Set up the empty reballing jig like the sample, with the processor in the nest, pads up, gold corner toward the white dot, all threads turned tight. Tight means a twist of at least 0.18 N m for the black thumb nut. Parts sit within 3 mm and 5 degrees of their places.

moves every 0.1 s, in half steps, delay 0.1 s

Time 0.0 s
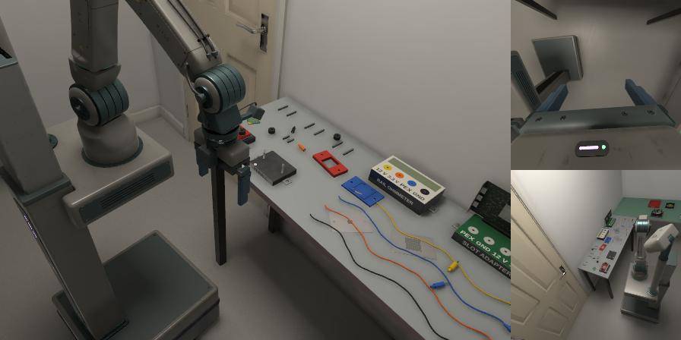C542 R488641391500600500572500430110e430539440

hold
B497500499
B488500498
B475500495
B463500493
B452501490
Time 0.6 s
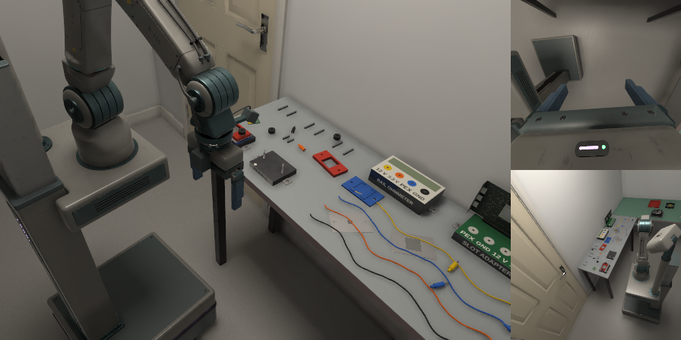C542 R484641386500600500571500430110e427539437

B443501488
B436501487
B432501488
B430501488
B431501488
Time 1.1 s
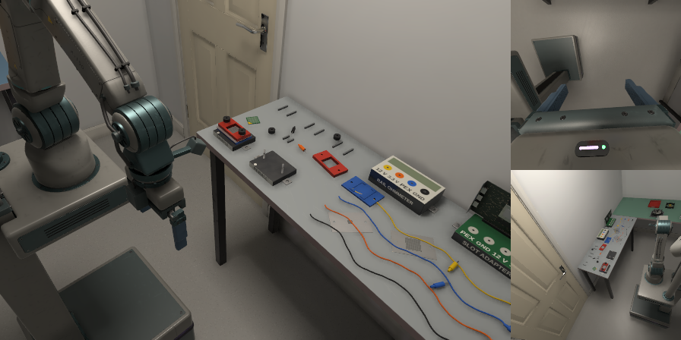C542 R459641361500600500568500427110e406539415

B434501488
B440501489
B448500490
B457500493
B468500494
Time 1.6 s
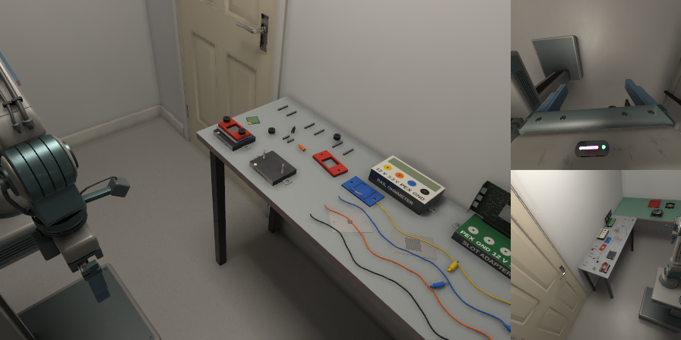C542 R434641337500600500565500424110e382539392

B481500495
B494500497
B505500493
B514500483
B523499470
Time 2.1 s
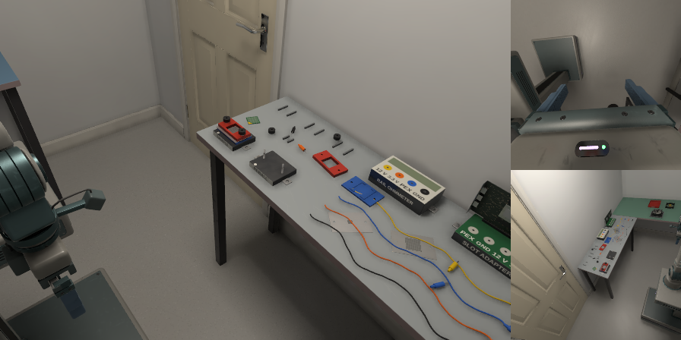C542 R428641332500600500564500423110e375539386

R500500500 B531499458
B539498449
B546498442
R500500500 B553497433
B558496427
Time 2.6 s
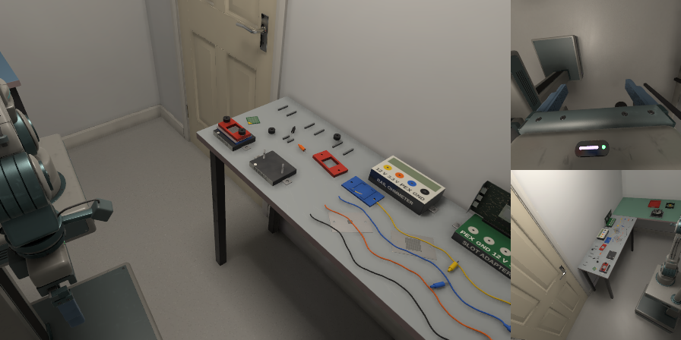C542 R431641329500600500550500414110e387539391

B562495420
R499500498 B565495418
B567495416
B568494415
B567494415
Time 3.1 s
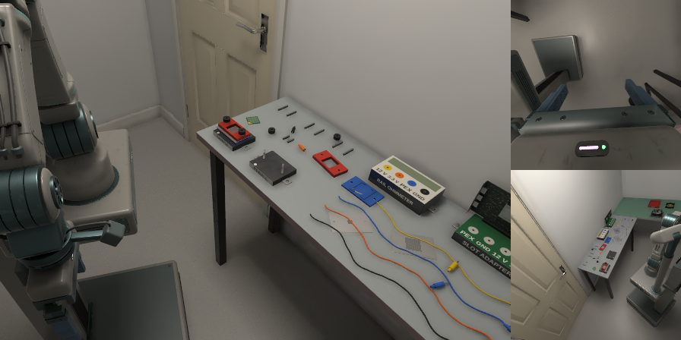C542 R436641323500600500524500403110e410539396

B565494418
B562495424
B558496429
B553496436
R500500500 B547497442
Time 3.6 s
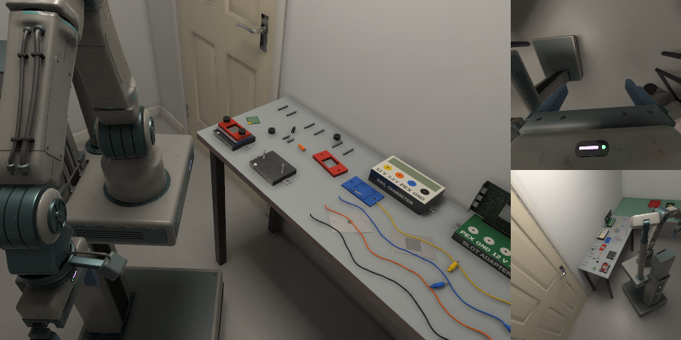C542 R440641317500600500496500400110e435539393

B540497450
R500500500 B532498461
R500500500 B524498472
B515499484
R502500499 B507499493
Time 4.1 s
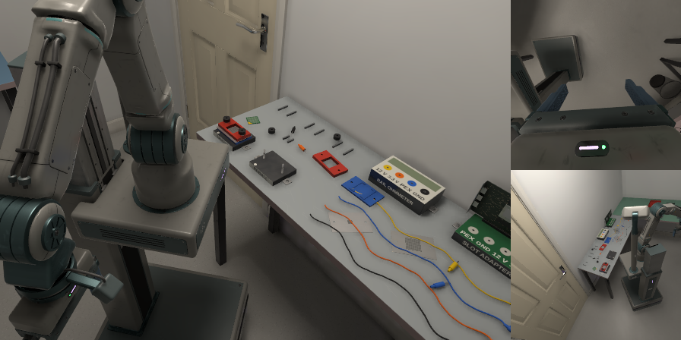C542 R441641313500600500481500402110e449539389

R500500500
hold
hold
hold
R516504515500502500466 B500500500
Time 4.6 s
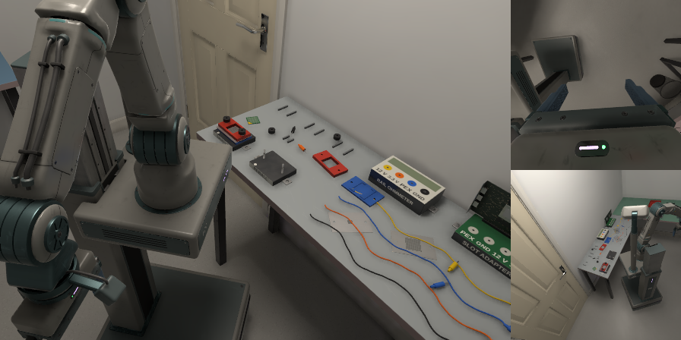C542 R442641313500600500480500402110e451539388

R535508533500504500500
R560514556500508500500
R574518572500510500500
R584520579500512500500
R585520580500512500500
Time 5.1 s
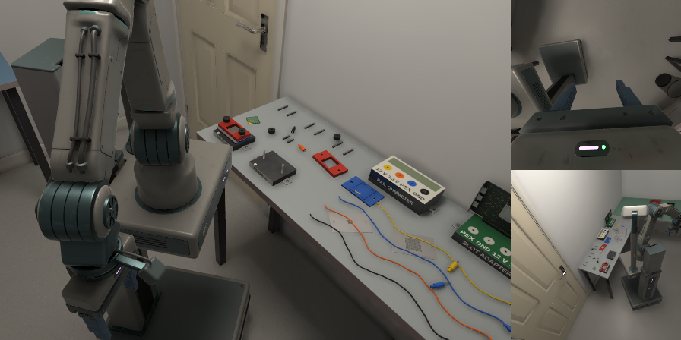C542 R454644325500600500475500403076e453537396

R585520580500512500500
R585520580500512500500
R585520580502512499500
R585522580502512499500
R585522580501510497500
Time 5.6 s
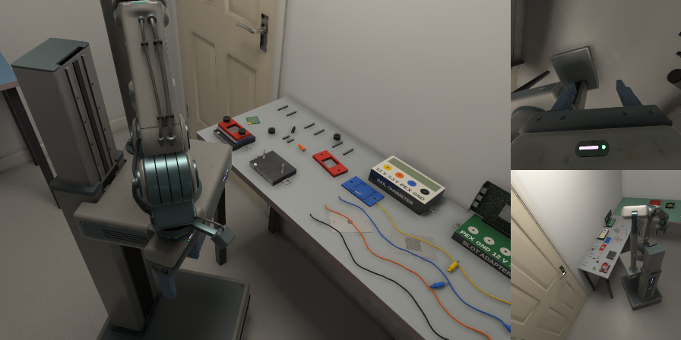C542 R476650345500600500464500407076e455535408

R586520580499510498500
R588520579500512500500
R591520575502512499500
R591522575502512499500
R589522576501512497500
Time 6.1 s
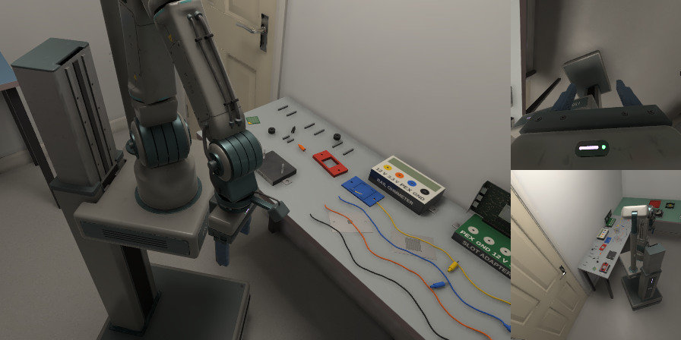C542 R498655364500600500455499411076e457535412

R584522583501512497500
R579522587502512499500
R579520587502512499500
R584522583502512499500
R586522580502512499500e556514464
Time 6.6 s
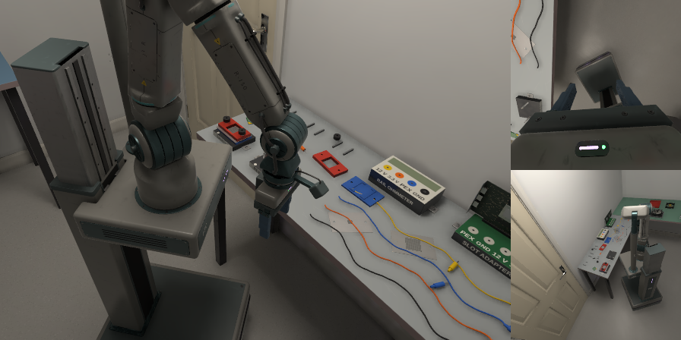C542 R519660386500600500446500416076e464536409

R586522580502512499500e565518464
R586520580501512497500
R585522582499512498500
R585522582500512500500
R585522580502512499500
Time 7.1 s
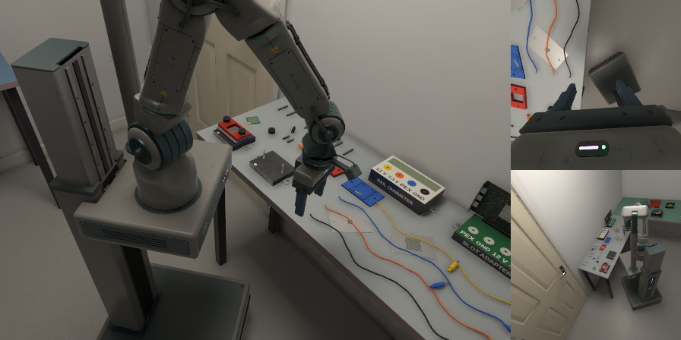C542 R540666406500600499438499422076e481541402

R584522579502512499500
R583522581500512500500
R585522580500512500500
R585522580499512498500e575544525
R584522579501512497500
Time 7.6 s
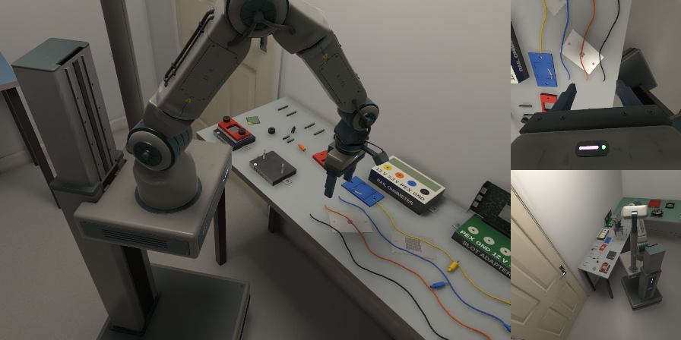C542 R562671426499600500430499429076e502550405

R583522581502512499500
R585522580500512500500
R584522579499512498500
R580522576499510498500
R570524567501510497500
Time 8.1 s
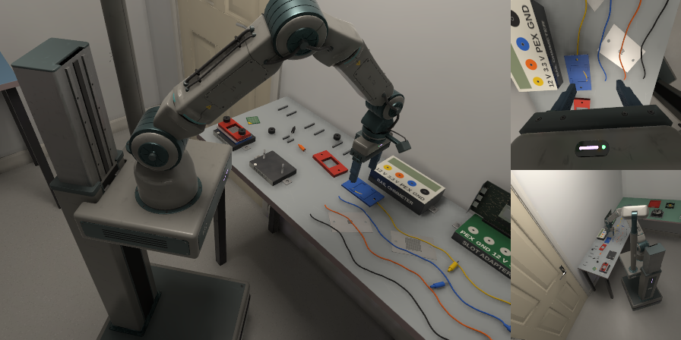C542 R584677446499600500423499437076e520563415

R547528545
R520530520
R505518502500500500500
hold
R500500500
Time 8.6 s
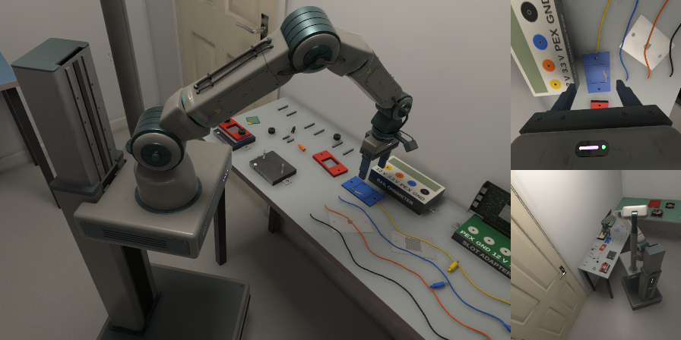C542 R592683454500600500420500440076e529573422

hold
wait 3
R492516501
R484536503500498500500
R486560502
R494570501e523534503
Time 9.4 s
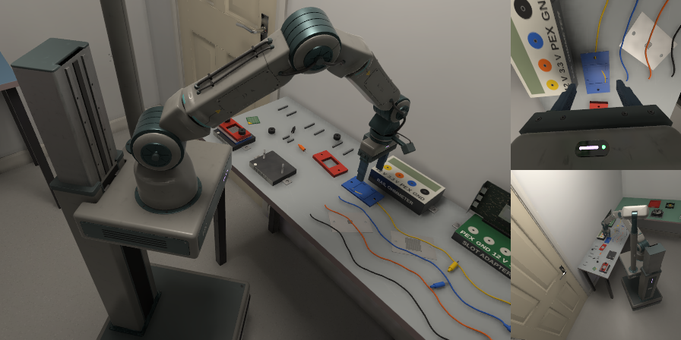C542 R590686455500600500421500439076e529574422

R500570500e525540502
R500560500
R500542500
R500526500
hold
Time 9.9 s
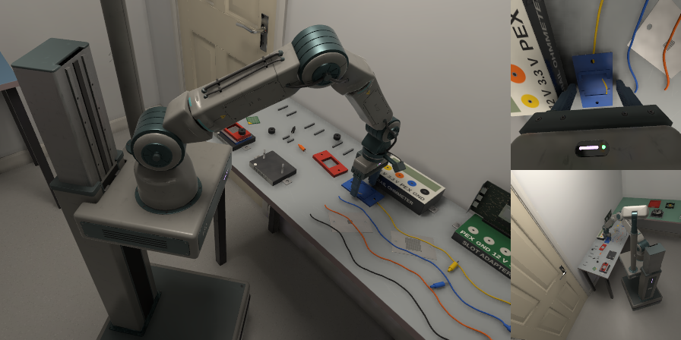C542 R590702455499600500421500439076e535583423

R500504500
hold
hold
hold
R498500501501500497487
hold
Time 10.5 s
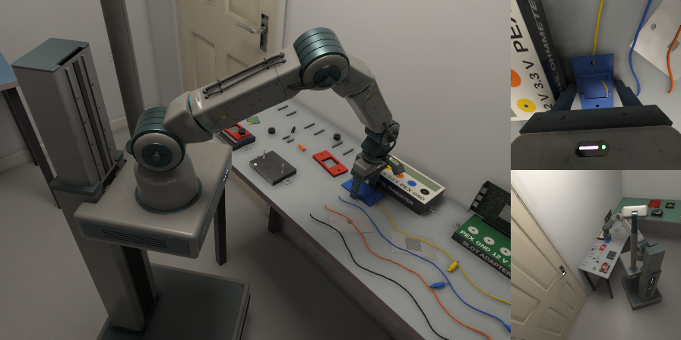C542 R590703455500600500421500439076e535584424

R500498500500500500500
hold
R500500500
R497500499500500500494
hold
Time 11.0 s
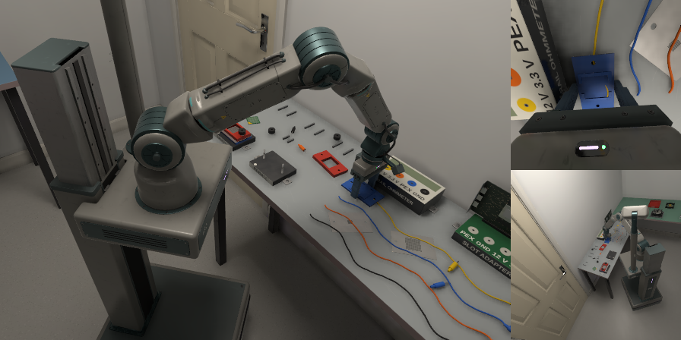C542 R590703455500600500421500439067e535583424

hold
hold
R502480499
R502456499
R500424500
R495406502
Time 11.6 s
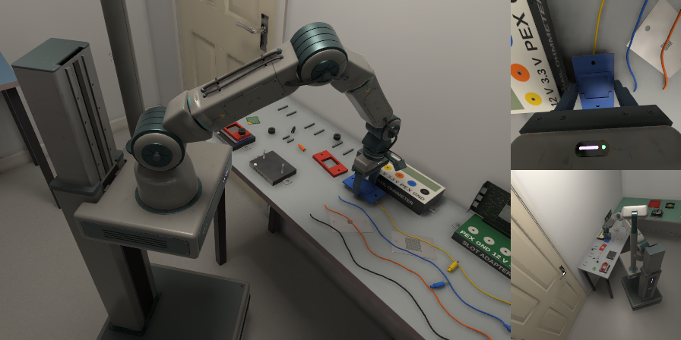C542 R590698455500600500421501439067e534581423

R471410509
R442430517
R417460529e451442504
R403484533
R397498533
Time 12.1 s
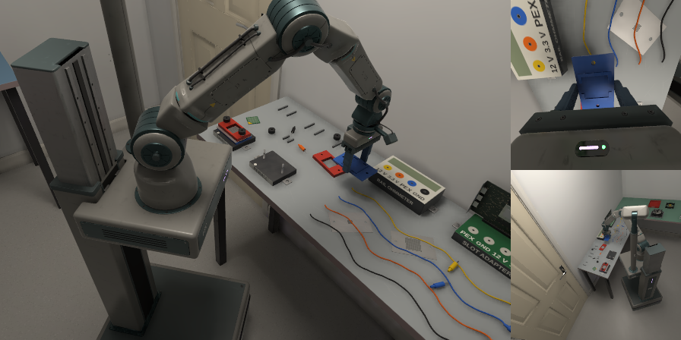C542 R577681459501600500421501439067e522566423

R393500535
R393498535
R395498534
R395498534
R393500535
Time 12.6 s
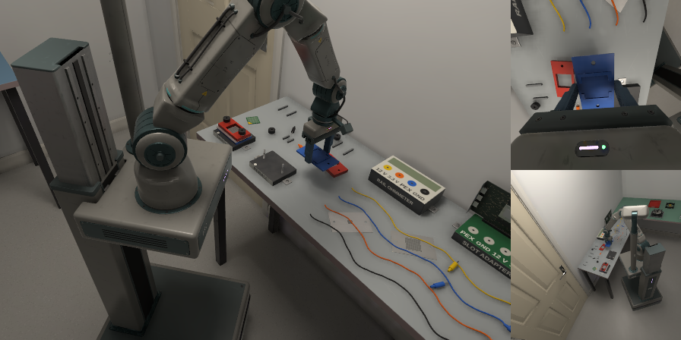C542 R550681468501600500421501439067e510555429

R395500534e457476522
R397502533501498502500
R408512529
R423526524
R455532516
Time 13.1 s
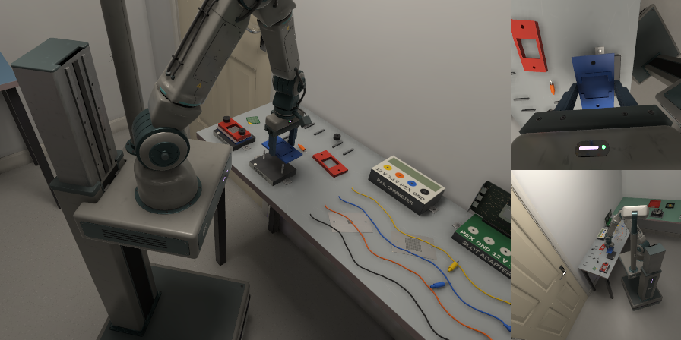C542 R525682476500600500421500438067e499550437

R483530506
R498518501
hold
R500500500
hold
hold
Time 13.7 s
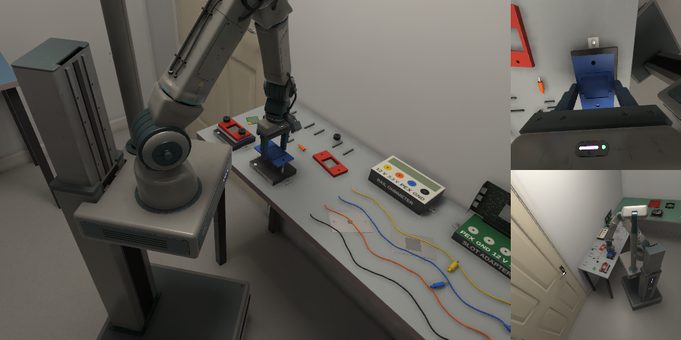C542 R521687478500600500421500438067e500552442

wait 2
R501504497
R500508496499500498500
R500514496
R499516498
R500520500
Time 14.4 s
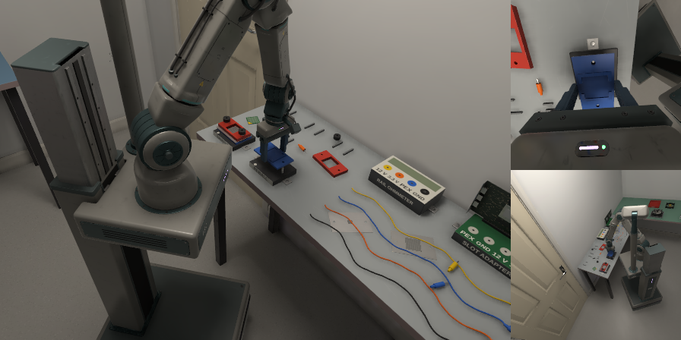C542 R521690477501600500421501438067e500552443

R500526500
R500532500
R499534498
R500526500
R500518500
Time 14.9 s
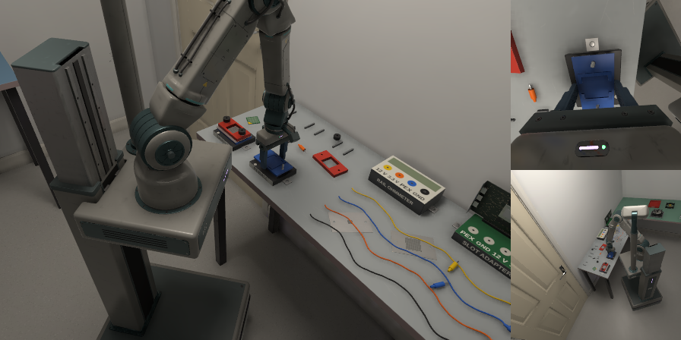C542 R521697477501600500421501438067e504556448

R500508500
hold
hold
R499500498500500500510
hold
hold
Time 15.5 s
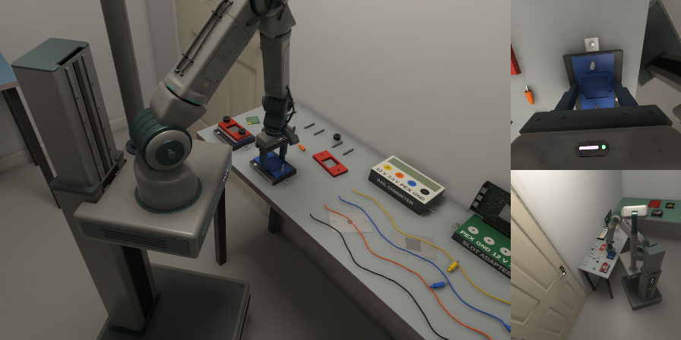C542 R521699477501600500421501438072e505558450

hold
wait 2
R500478500
R499452503
R499424512500496500500
R494412527500488500500
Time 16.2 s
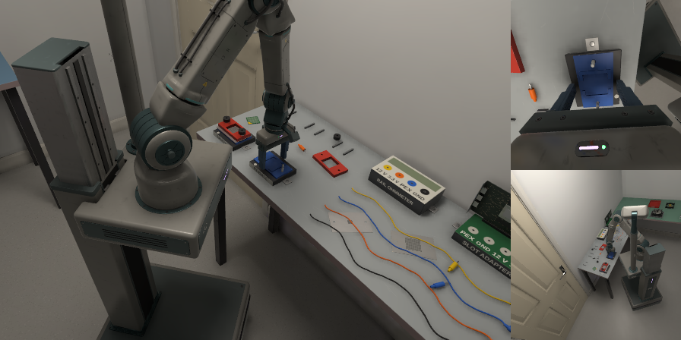C542 R521694477501600500421501438077e503555447

R488434560500472500500e477478478
R478468591500456500500
R475494610499448503500
R473500615501446502500
R472500613500446500500
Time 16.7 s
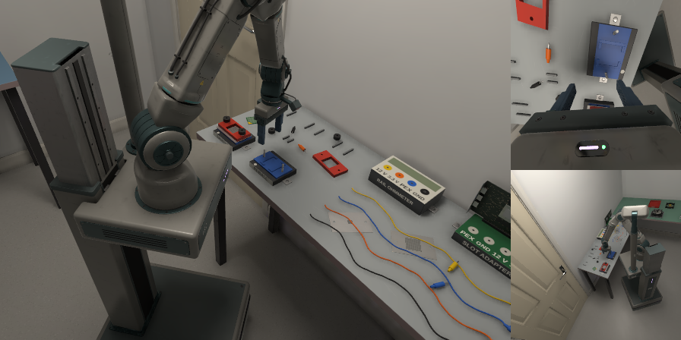C542 R518681494501600500441500419077e499552446

R472500613500448500500
R472500613500448500500
R474500613503446501500
R474500613502446499500e519552557
R473502611500448500500
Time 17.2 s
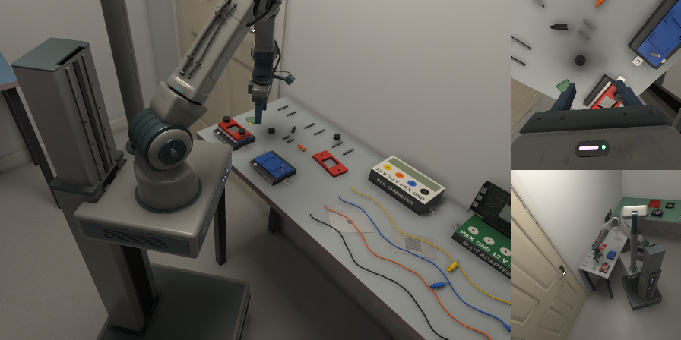C542 R511681523500600500485500401077e503562460

R476512603500452500500
R480520588502458499500
R487528554502474499500
R493530523
R499520503
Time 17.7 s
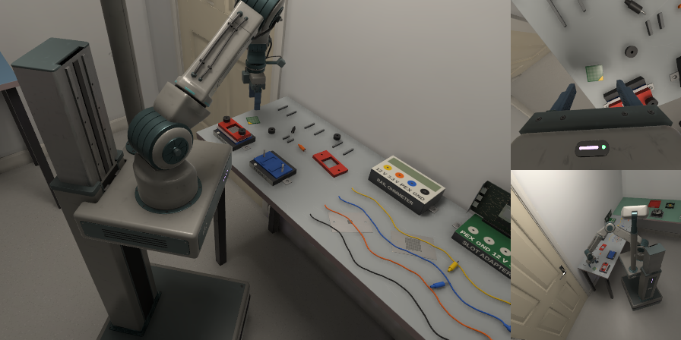C542 R506685546500600500523500403077e506575474

hold
hold
hold
hold
R500500500500498500500
hold
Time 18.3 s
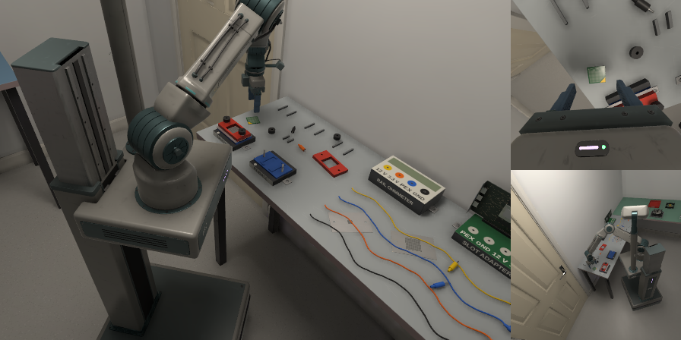C542 R505687547500600500523500403077e506577476

hold
hold
R498516496500500500478
R499534494
R498552496499498503500
R500558500501498502500
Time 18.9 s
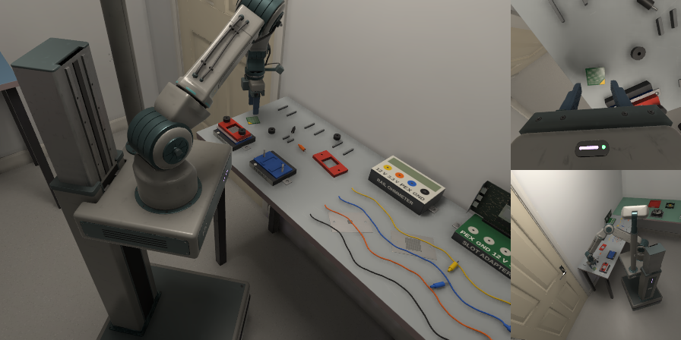C542 R505692546500600500524500403055e506578476

R500554500
R499542498
R499528498
R499520498
hold
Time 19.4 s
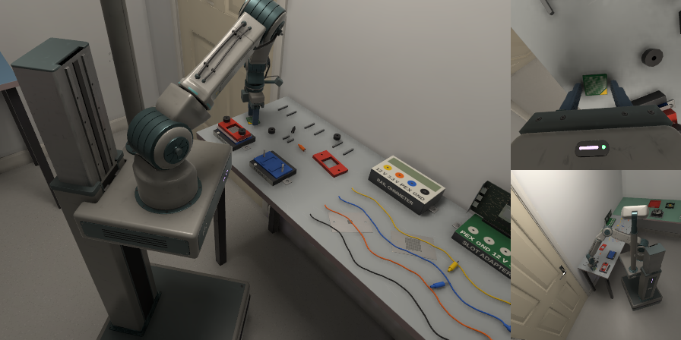C542 R505703546499600500525500403055e508585481

hold
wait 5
R500500500500500500486
hold
hold
hold
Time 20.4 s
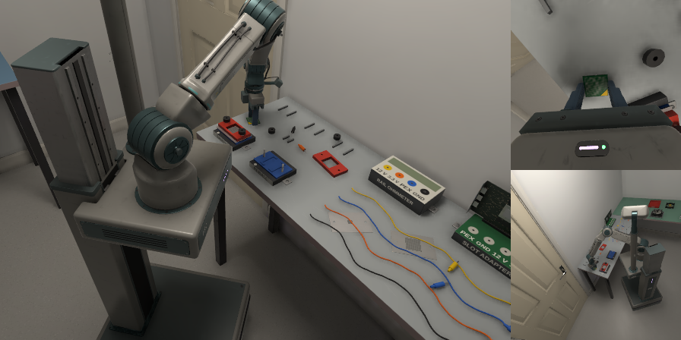C542 R505703546500600500525500403044e507586481

hold
R500500500500500500495
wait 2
R500488500e506498493
R500474500
R502450499
R499432498
R502412490500506500500
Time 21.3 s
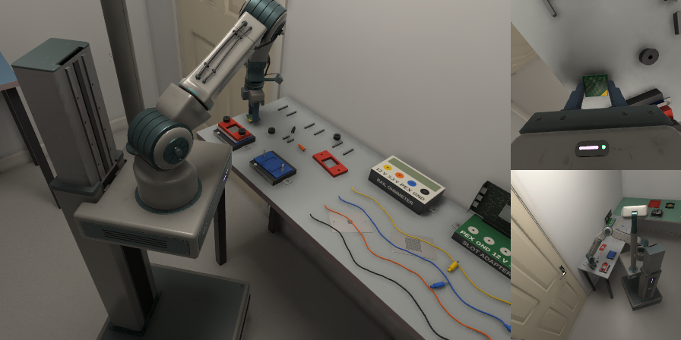C542 R505699546500600500525500403044e508583479

R506408473498514501500
R515432441498528501500
R521468411497542503500
R527492394497550503500e503450435
R527498389497552503500
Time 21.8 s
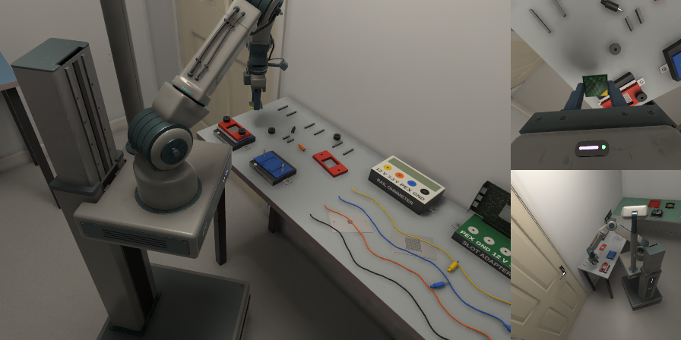C542 R508681535499600500507500400044e505568467

R525500390497552503500
R525500390495552504500
R525498390497552503500
R528498391497552503500
R526498392497552503500
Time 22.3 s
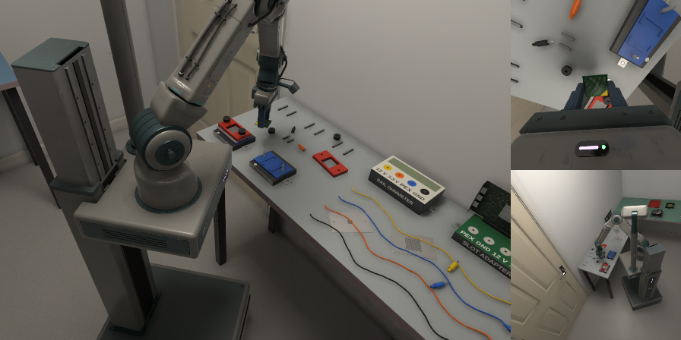C542 R514681507495600499461497408044e503557451

R526502392498552505500
R524508397500548504500e501482445
R522520407499544503500e510492454
R513542437499530503500e524512485
R508560468498516501500
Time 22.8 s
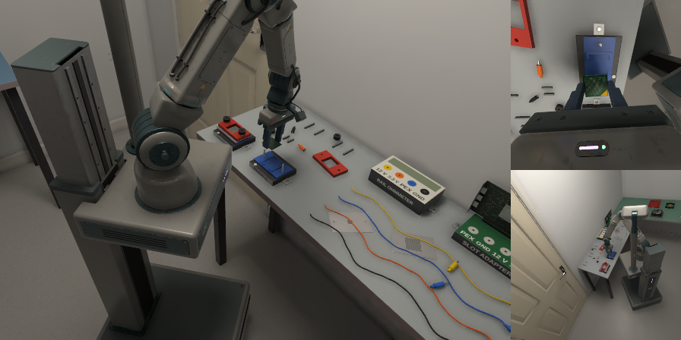C542 R520683481492600501426495433044e503552437

R502556490
R499540498
R500520500
hold
hold
